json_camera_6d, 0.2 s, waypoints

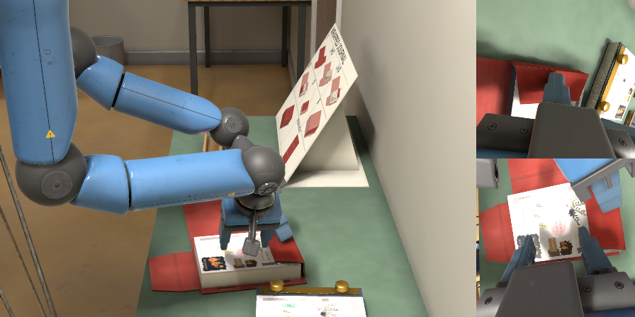R 11 144 1383, -11 57 82, 99 -4 16, 63. L 86 140 1451, 46 89 1, 14 -6 -99, 0. Base. Camera 792, -1 -91 -42
{"right": {"position": [0.011, 0.144, 1.383], "rotation": [-0.128, -0.823, 0.553, 0.986, -0.043, 0.164], "gripper": 0.063}, "left": {"position": [0.086, 0.140, 1.451], "rotation": [0.876, -0.456, 0.155, 0.143, -0.062, -0.988], "gripper": 0.000}, "base": [0.000, 0.000, 0.000]}

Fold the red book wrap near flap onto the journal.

{"right": {"position": [-0.034, 0.148, 1.377], "rotation": [-0.145, -0.809, 0.569, 0.986, -0.071, 0.150], "gripper": 0.063}, "left": {"position": [0.082, 0.147, 1.453], "rotation": [0.880, -0.448, 0.158, 0.147, -0.058, -0.987], "gripper": 0.000}, "base": [0.000, 0.000, 0.000]}
